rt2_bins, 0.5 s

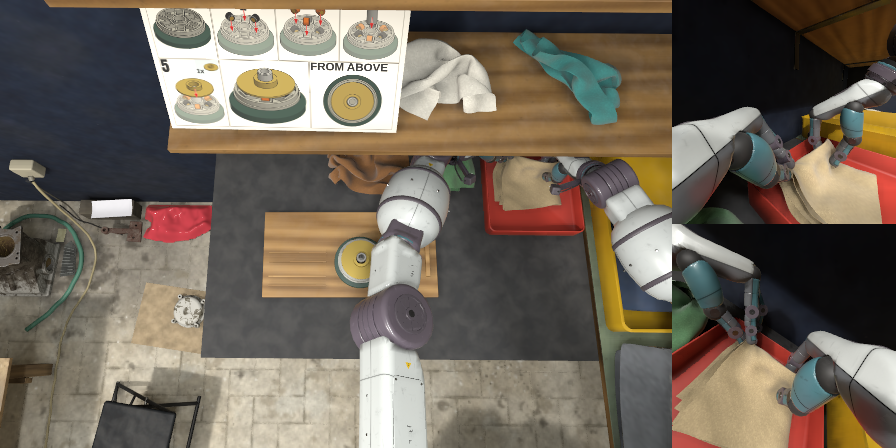R 1006 -75 38, -2 0 -100, 98 20 -2, 1, tips 21 50 152, 30 71 154, 6 72 154. L 1030 40 54, 5 -68 -73, -86 34 -38, 0, tips 18 -47 154, 32 -58 153, 6 -63 154. Base. Camera 458 383 1209, 25 5 -97, 19 -98 0

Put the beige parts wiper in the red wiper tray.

0 136 130 127 130 115 128 221 128 119 129 128 135 129 128 132 128 128 128 128 128 129 128 255 128 128 128 128 128 128 128 128 128 128 128 128
